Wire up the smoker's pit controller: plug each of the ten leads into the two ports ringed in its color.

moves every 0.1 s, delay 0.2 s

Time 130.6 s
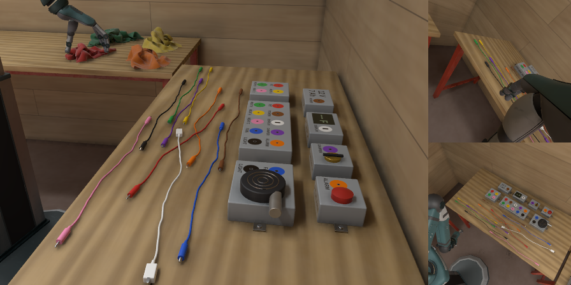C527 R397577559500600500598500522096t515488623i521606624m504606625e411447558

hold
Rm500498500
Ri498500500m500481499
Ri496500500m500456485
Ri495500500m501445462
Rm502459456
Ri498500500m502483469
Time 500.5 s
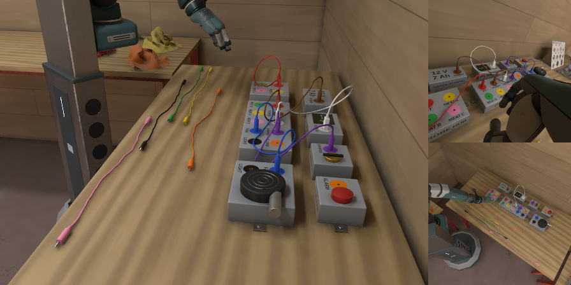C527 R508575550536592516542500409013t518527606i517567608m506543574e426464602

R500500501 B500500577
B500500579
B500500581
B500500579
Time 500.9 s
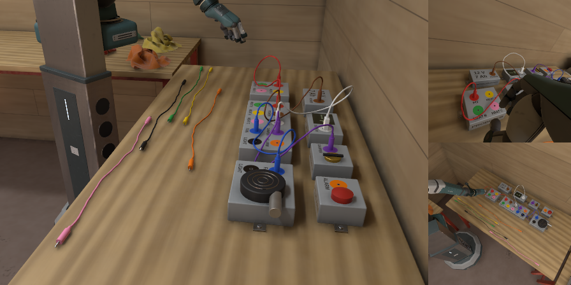C527 R518575576532592524560500420013t518527606i517567608m506543574e427464611

B500500576
B500500571
B500500564
B500500556
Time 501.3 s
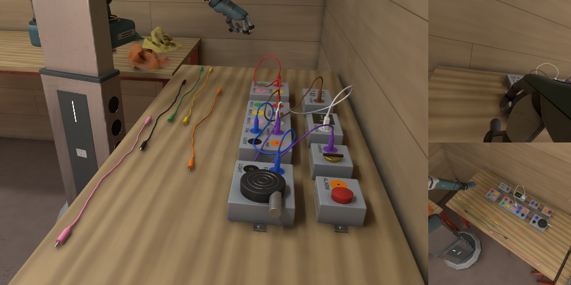C527 R523575608525592530577500436013t518527606i517567608m506543574e427464620

R500500500 B500500547
B500500536
B500500524
R500500499 B500500511
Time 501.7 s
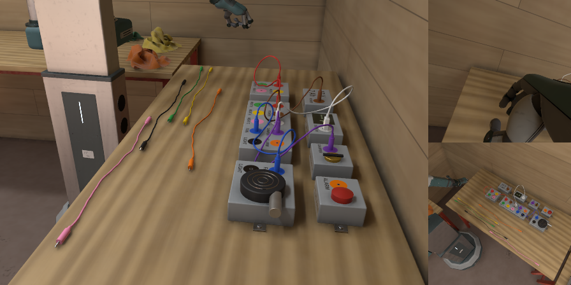C527 R522575631520592534587500450013t518527606i517567608m506543574e425464627

B496500503
B488500499
B477500499
R500499498 B467500499
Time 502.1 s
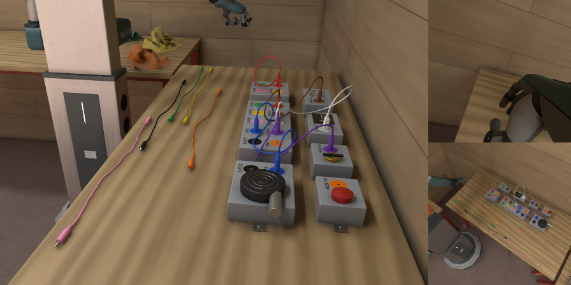C527 R521575637518592535589500454013t518527606i517567608m506543574e424464628

B457500500
B449500500
B442500500
B437500499
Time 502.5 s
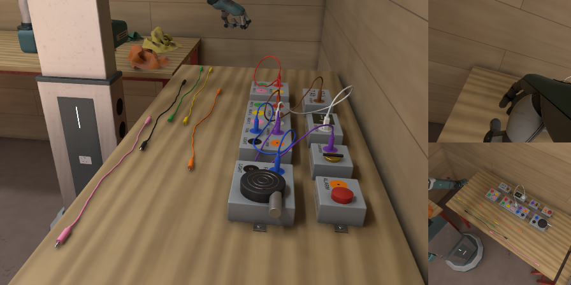C527 R519575624518592535589500454013t518527606i517567608m506543574e422464615

B433500500
B430500500
B431500500
B432500499
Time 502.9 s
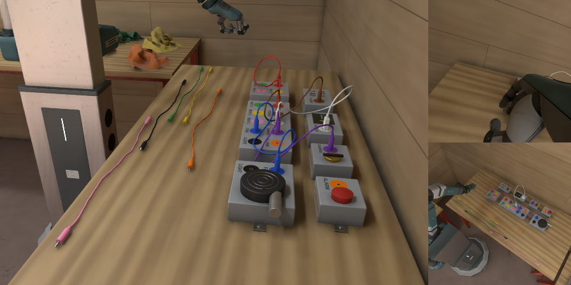C527 R516575598518592535589500454013t518527606i517567608m506543574e418464589

B436500500
B441500500
B448500500
B456500500
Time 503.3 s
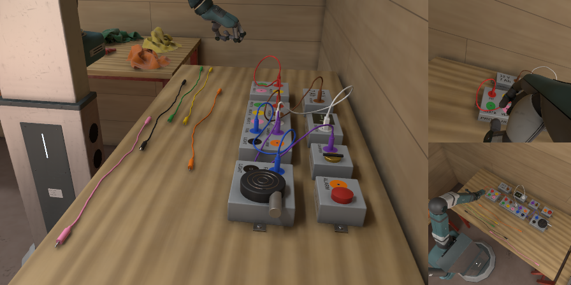C527 R511575569518592535589500454013t518527606i517567608m506543574e414464561

B465500500
B475500500
B486500500
B496500498
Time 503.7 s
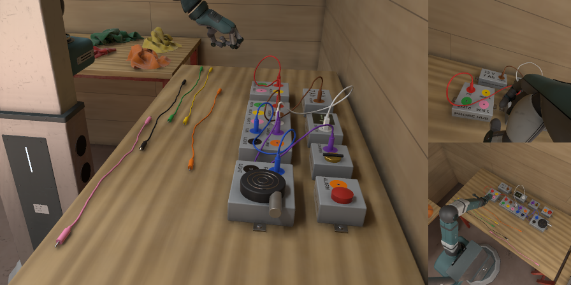C527 R508575550518592535589500454013t518527606i517567608m506543574e411464542

B500500490
B501500478
R500500498 B500500465
B500500454
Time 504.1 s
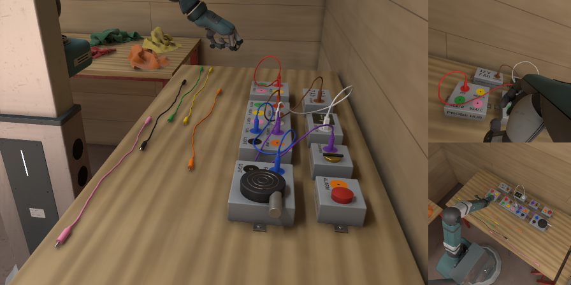C527 R508575545519592534588500453013t518527606i517567608m506543574e411464538

R500500500 B500500445
B500500437
R500500499 B500500430
B500500425
